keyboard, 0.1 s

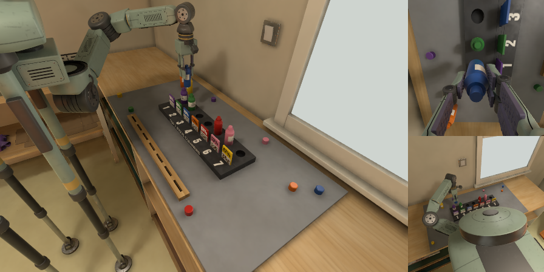R -72 393 938, 0 100 0, -84 0 -54, 33. Base. Camera 606, 1 64 77, 100 -2 0

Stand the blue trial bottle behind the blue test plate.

> d12 f2 s20 x5
